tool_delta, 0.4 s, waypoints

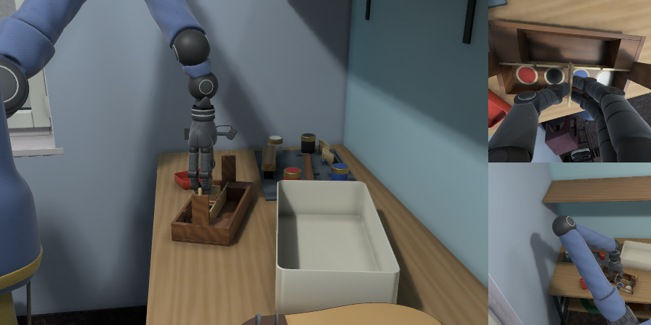R -110 525 1260, -2 100 -8, -20 -8 -98, 0, tips 0 -10 176, 15 10 178, -15 10 177. Base. Camera 616, 0 34 94, 100 1 0

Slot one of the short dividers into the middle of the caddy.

R499499511498501500500t500529483i500478489m500477489 B500500500
